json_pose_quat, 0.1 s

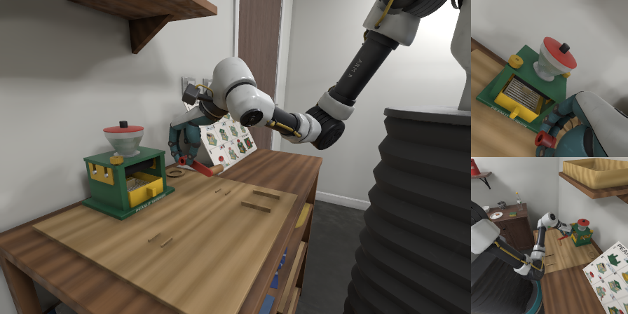R 387 -456 139, 5 -13 -99, 42 -90 14, 15, tips 15 31 124, 23 60 125, 6 62 125, -10 43 56, -22 41 51. Base. Camera 572 45 303, -53 -79 -29, -83 55 2
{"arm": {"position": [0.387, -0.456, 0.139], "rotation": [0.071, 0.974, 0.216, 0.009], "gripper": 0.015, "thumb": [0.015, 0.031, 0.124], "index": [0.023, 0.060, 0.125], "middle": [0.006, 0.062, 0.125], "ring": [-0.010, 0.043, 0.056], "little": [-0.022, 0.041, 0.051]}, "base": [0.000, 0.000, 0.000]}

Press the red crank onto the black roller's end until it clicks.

{"arm": {"position": [0.374, -0.482, 0.161], "rotation": [0.129, 0.968, 0.215, 0.013], "gripper": 0.000, "thumb": [0.017, 0.060, 0.112], "index": [0.021, 0.046, 0.120], "middle": [0.006, 0.050, 0.120], "ring": [-0.011, 0.043, 0.056], "little": [-0.021, 0.041, 0.051]}}
